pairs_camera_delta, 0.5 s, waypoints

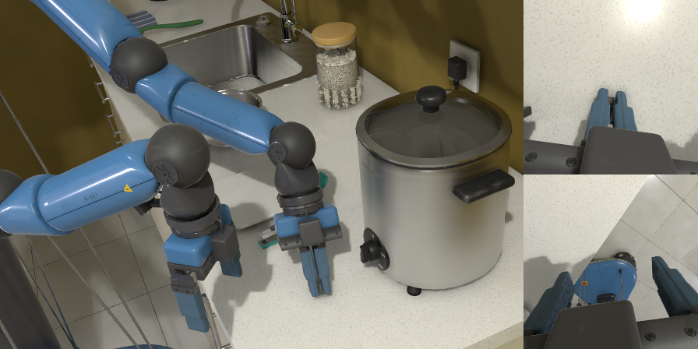R -63 161 860, 15 82 55, -38 56 -73, 94. L 90 174 995, 20 97 14, -98 21 -5, 9. Camera 726, -15 -82 -55

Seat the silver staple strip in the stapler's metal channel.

R: position x=+0 y=+0 z=+0 | L: position x=-25 y=-50 z=+27 rotation rx=+7.2 ry=+19.2 rz=+11.9 grip=-1
